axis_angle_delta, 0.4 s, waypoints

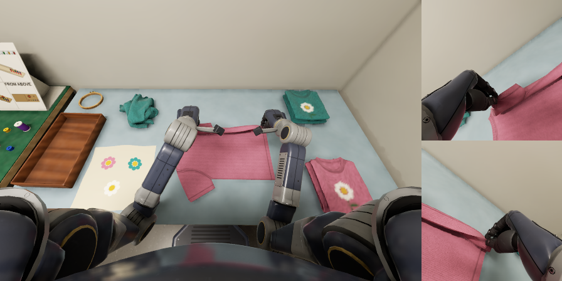R 533 -244 67, 28 0 -96, 96 0 28, 0, tips 15 41 125, 22 52 126, 2 49 127, -13 47 121, -28 49 109. L 491 61 130, 28 0 -96, -96 0 -28, 0, tips 14 -43 125, 20 -55 127, 2 -49 126, -12 -47 122, -28 -49 109. Base. Head 0 58. Camera 102 0 629, 53 0 -85, 0 -100 0

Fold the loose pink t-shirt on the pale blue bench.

right position: -1.9 0.0 -1.2; rotation: -0.06 -0.99 0.09 3.3; thumb: 0.4 3.4 -1.7; index: -0.3 -2.0 -0.9; middle: 0.4 -1.2 -0.6; ring: 0.0 0.0 0.0; little: 0.0 0.1 0.0
left position: -4.8 0.0 -3.3; rotation: 0.11 -0.99 0.02 3.4; thumb: 0.5 -3.4 -1.7; index: -0.1 2.3 -0.9; middle: 0.3 0.9 -0.5; ring: 0.0 0.0 0.0; little: 0.0 -0.1 0.0
base: 0.0 0.0 0.0
